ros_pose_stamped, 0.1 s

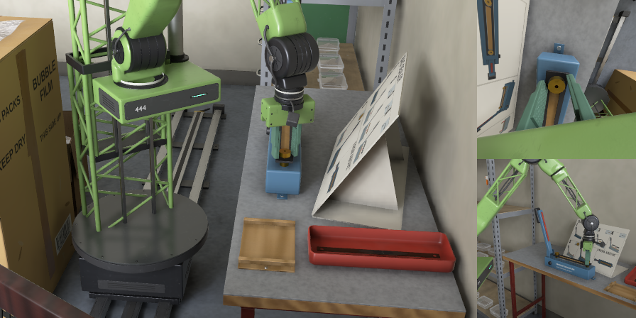R 792 0 85, -1 0 -100, -29 -96 0, 36. Base. Camera 1802 -841 757, -72 51 -46, 57 82 2
pose: {position: {x: 0.7924, y: -0.0001, z: 0.0851}, orientation: {x: 0.989, y: -0.145, z: -0.004, w: 0.000}}
gripper: {position: 0.0359}
base: {forward: 0.0000, left: 0.0000, turn_left: 0.000}

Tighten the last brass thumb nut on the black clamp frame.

pose: {position: {x: 0.7923, y: -0.0006, z: 0.0853}, orientation: {x: 0.992, y: -0.125, z: -0.004, w: -0.001}}
